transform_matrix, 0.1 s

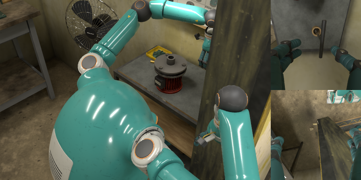R 182 -344 301, 0 0 -100, 0 100 0, 126, tips 0 -75 146, 12 74 147, -12 74 147. L 572 90 228, 14 3 -99, 97 20 14, 59, tips 0 39 146, 12 -37 147, -12 -37 147. Base. Camera -272 -660 1024, 38 64 -66, 85 -53 -3
right matrix: -1.000 -0.001 0.001 0.182 -0.001 1.000 0.000 -0.344 -0.001 0.000 -1.000 0.301; gripper: 0.126; thumb: 0.000 -0.075 0.146; index: 0.012 0.074 0.147; middle: -0.012 0.074 0.147
left matrix: -0.206 0.968 0.141 0.572 0.979 0.203 0.032 0.090 0.003 0.145 -0.989 0.228; gripper: 0.059; thumb: 0.000 0.039 0.146; index: 0.012 -0.037 0.147; middle: -0.012 -0.037 0.147
base: 0.000 0.000 0.000

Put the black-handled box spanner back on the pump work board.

left matrix: -0.205 0.973 0.109 0.538 0.979 0.204 0.026 0.095 0.004 0.112 -0.994 0.240; gripper: 0.108; thumb: 0.000 0.066 0.145; index: 0.012 -0.064 0.147; middle: -0.012 -0.065 0.147
